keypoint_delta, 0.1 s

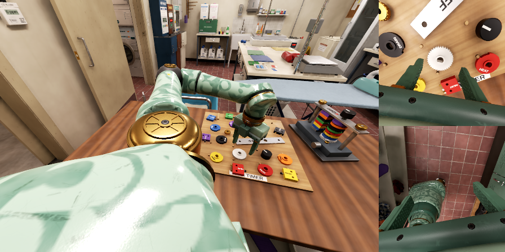R 388 300 -323, 0 100 0, 12 0 -99, 110. L 212 408 389, -1 100 0, 61 1 -79, 67. Base. Head 83 38. Camera 475, 0 62 78, 100 0 0

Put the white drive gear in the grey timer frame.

R500500500 L498519502 B500500500 E500500
